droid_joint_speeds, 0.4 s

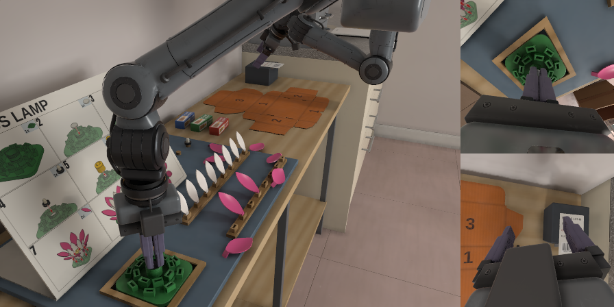R joints -5 3 -1 123 28 -80 -50, 494 -310 133, 60 -11 -79, 27 -90 34, 94. L joints 75 100 -111 76 -56 10 -152, 196 739 58, 0 0 -100, -65 -76 0, 6. Torso joints 435. Base. Camera -158 1121 512, 43 -78 -46, -88 -48 0

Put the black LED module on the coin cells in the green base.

[0.00, -0.01, 0.01, 0.00, -0.01, 0.01, -0.01, 0.00, 0.25, 0.15, 0.15, 0.40, -0.38, -0.18, 0.38, 0.74, 0.002, 0.000, 0.000, 0.000]
